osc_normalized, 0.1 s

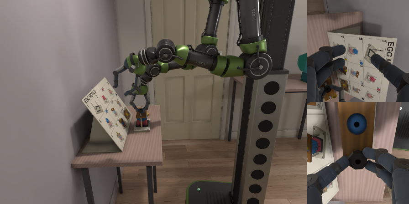R 495 24 932, 0 1 -100, -97 -22 0, 20, tips 0 -20 145, 12 16 147, -12 17 146. L 508 268 1124, 55 4 -83, 83 -3 55, 39, tips 0 29 146, 12 -27 147, -12 -27 147. Camera 243 1057 1362, 16 -92 -35, -99 -16 -4

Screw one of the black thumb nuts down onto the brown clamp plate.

[0.000, -0.001, -0.018, -0.005, 0.003, 0.000, 0.92, 0.000, 0.000, 0.000, 0.000, 0.000, 0.000, 0.000, 0.000, 0.000, 0.000, 0.000, 0.000, 0.000, 0.000, 0.000, 0.38, 0.000, 0.000, 0.000, 0.000, 0.000, 0.000, 0.000, 0.000, 0.000]
